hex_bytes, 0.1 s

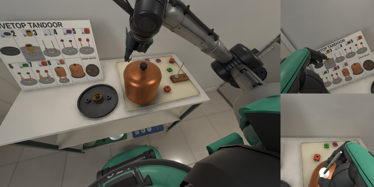R -31 213 334, -34 93 11, 29 -1 96, 14, tips 15 23 124, 16 59 125, 7 45 62, -10 42 56, -22 42 51. L -366 78 131, 12 91 40, 32 35 -88, 96, tips 15 12 123, 21 -106 124, 4 -106 125, -13 -107 122, -28 -104 102. Base. Camera 443, 5 82 58, 100 -6 0

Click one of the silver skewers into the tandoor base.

87170F899800800800FFF800800800800800800800800800800800800800800800800800800800800800000800800800800800800800800800800800800800800800800800800
